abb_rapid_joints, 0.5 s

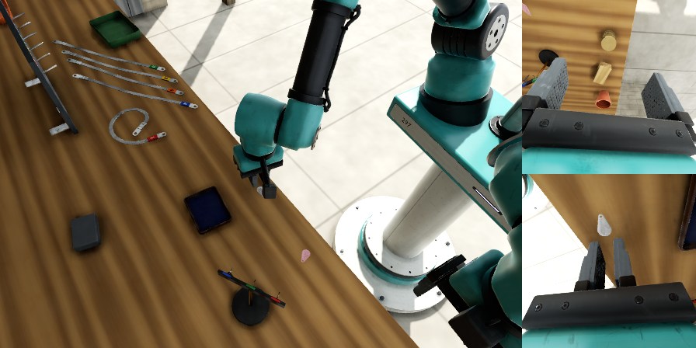R joints -10 46 106 -35 36 135, 631 -166 40, 0 0 -100, 99 -10 0, 15. L joints -10 24 100 -23 61 22, 598 262 275, 0 0 -100, 0 100 0, 94. Camera 851 215 695, -29 -48 -83, -88 48 3
T_ROB_R: MoveAbsJ [-9.9,46.2,106.1,-34.7,36.3,135.5], vmax, fine, tool0;
T_ROB_R: g_MoveTo 14.7;
T_ROB_L: MoveAbsJ [-10.2,24.5,99.7,-22.5,61.4,22.0], vmax, fine, tool0;
T_ROB_L: g_MoveTo 94.0;

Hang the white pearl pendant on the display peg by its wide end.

T_ROB_R: MoveAbsJ [-9.4,47.3,107.3,-36.8,34.3,141.5], vmax, fine, tool0;
T_ROB_R: g_MoveTo 24.7;
